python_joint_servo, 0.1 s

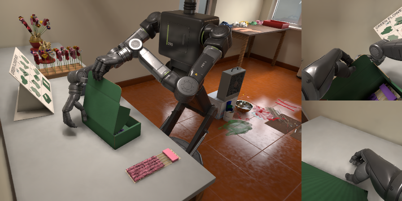R joints 52 12 -38 49 56 -55 18, 637 -78 819, -18 49 -85, 98 10 -15, 40, tips 15 19 124, 21 74 126, 4 74 125, -13 75 121, -28 77 109. L joints 56 9 -62 106 -1 -83 57, 534 -63 1033, 49 -9 -87, -85 18 -50, 0, tips 17 -42 123, 21 -55 125, 6 -52 125, -13 -49 121, -27 -49 109. Torso joints 324. Base. Camera 983 744 1439, -61 -62 -50, -73 68 6
right.servo_j([0.912, 0.212, -0.665, 0.848, 0.983, -0.960, 0.321])
right.gripper.move(0.040)
right.move_thumb(0.015, 0.019, 0.124)
right.move_index(0.021, 0.074, 0.126)
right.move_middle(0.004, 0.074, 0.125)
right.move_ring(-0.013, 0.075, 0.121)
right.move_little(-0.028, 0.077, 0.109)
left.servo_j([0.982, 0.161, -1.084, 1.848, -0.016, -1.451, 0.995])
left.gripper.move(0.000)
left.move_thumb(0.017, -0.042, 0.123)
left.move_index(0.021, -0.055, 0.125)
left.move_middle(0.006, -0.052, 0.125)
left.move_ring(-0.013, -0.049, 0.121)
left.move_little(-0.027, -0.049, 0.109)
torso.move(0.324)
base.move(0.000, 0.000, 0.000)

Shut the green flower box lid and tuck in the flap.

right.servo_j([0.905, 0.216, -0.666, 0.863, 0.979, -0.963, 0.330])
left.servo_j([0.928, 0.176, -1.140, 1.896, -0.189, -1.431, 1.067])
left.move_thumb(0.021, -0.080, 0.100)
left.move_index(0.019, -0.031, 0.112)
left.move_middle(0.005, -0.041, 0.118)
left.move_ring(-0.012, -0.044, 0.119)
left.move_little(-0.027, -0.050, 0.109)
